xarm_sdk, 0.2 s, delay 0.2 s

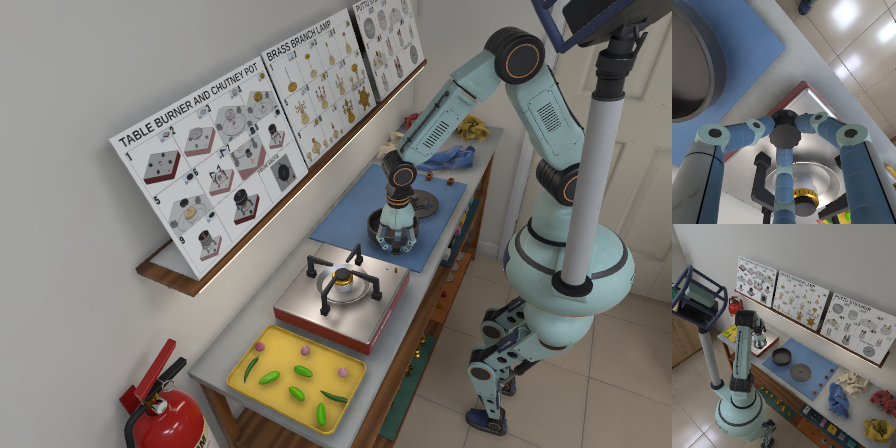R 355 233 963, 1 -1 -100, -24 97 -1, 24, tips 0 -19 146, 19 10 146, -17 11 146. Base. Camera 28 1108 1791, 40 -67 -62, -88 -46 -7
arm.set_servo_cartesian([354.8, 233.1, 962.5, -179.4, 0.2, -165.9])
arm.set_gripper_position(146)
arm.move_thumb(0.0, -19.1, 145.5)
arm.move_index(18.7, 10.2, 146.1)
arm.move_middle(-17.2, 10.5, 146.0)
base.move(0.0, 0.0, 0.0)

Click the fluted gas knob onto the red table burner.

arm.set_servo_cartesian([342.8, 265.9, 958.7, -180.0, 0.3, -165.3])
arm.set_gripper_position(57)
arm.move_thumb(0.0, 9.2, 128.2)
arm.move_index(-16.6, -11.3, 117.1)
arm.move_middle(18.1, -10.3, 117.2)
base.move(-0.1, 0.2, 0.0)
